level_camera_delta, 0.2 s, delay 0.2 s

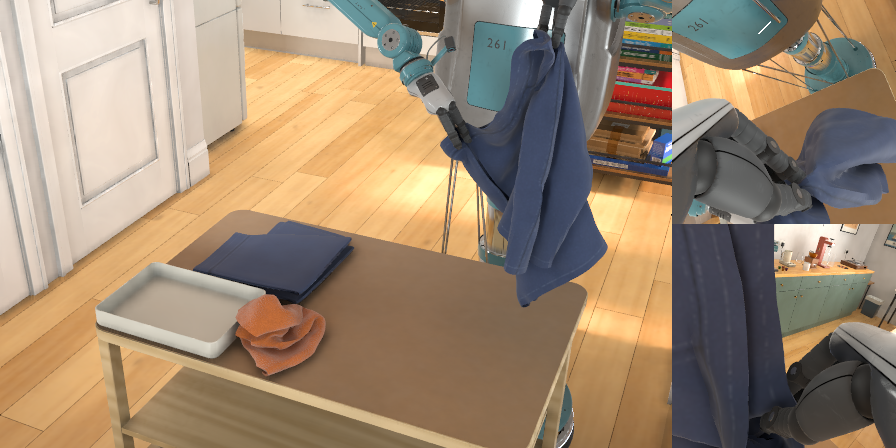R 235 624 1503, 49 87 -7, 5 -11 -99, 0, tips 15 38 125, 25 48 125, 4 49 126. L 376 427 1469, -18 85 -50, 8 -49 -87, 0, tips 16 -36 126, 22 -52 126, 4 -49 126. Base. Camera 1829, 0 47 88, 100 0 0

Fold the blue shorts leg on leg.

R480470507494511513500t502519493i495490495m500493497 L500501493507484508500t500481494i498512496m501506497 B500500500
